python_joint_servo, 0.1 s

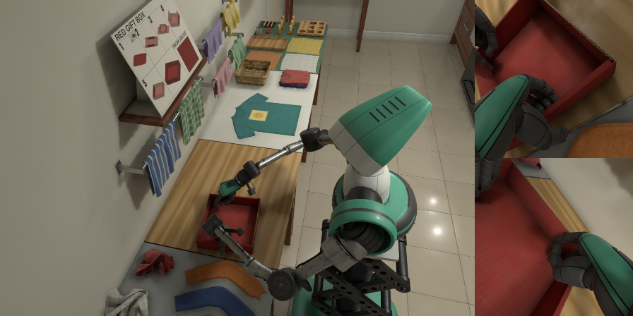R joints 57 35 -65 94 36 -55 32, 580 -69 32, 10 0 -99, 90 42 9, 0, tips 33 78 95, 29 110 122, 5 40 64, -10 38 59, -22 37 55. L joints 53 30 -44 79 67 -88 -58, 526 155 25, 0 28 -96, -1 96 28, 43, tips 15 -19 124, 21 -78 125, 4 -77 125, -12 -74 122, -27 -77 109. Torso joints 256. Base. Camera 189 921 1303, 23 -69 -68, -96 -26 -6
right.servo_j([1.001, 0.614, -1.142, 1.633, 0.625, -0.961, 0.567])
right.gripper.move(0.000)
right.move_thumb(0.033, 0.078, 0.095)
right.move_index(0.029, 0.110, 0.122)
right.move_middle(0.005, 0.040, 0.064)
right.move_ring(-0.010, 0.038, 0.059)
right.move_little(-0.022, 0.037, 0.055)
left.servo_j([0.923, 0.515, -0.774, 1.377, 1.170, -1.543, -1.009])
left.gripper.move(0.043)
left.move_thumb(0.015, -0.019, 0.124)
left.move_index(0.021, -0.078, 0.125)
left.move_middle(0.004, -0.077, 0.125)
left.move_ring(-0.012, -0.074, 0.122)
left.move_little(-0.027, -0.077, 0.109)
torso.move(0.256)
base.move(0.000, 0.000, 0.000)

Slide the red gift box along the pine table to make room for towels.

right.servo_j([1.002, 0.613, -1.142, 1.630, 0.627, -0.960, 0.565])
right.move_thumb(0.032, 0.078, 0.095)
right.move_index(0.029, 0.109, 0.122)
right.move_ring(-0.010, 0.038, 0.058)
left.servo_j([0.921, 0.512, -0.779, 1.372, 1.165, -1.540, -1.010])
left.gripper.move(0.050)
left.move_thumb(0.015, -0.018, 0.125)
left.move_index(0.023, -0.092, 0.124)
left.move_middle(0.004, -0.075, 0.125)
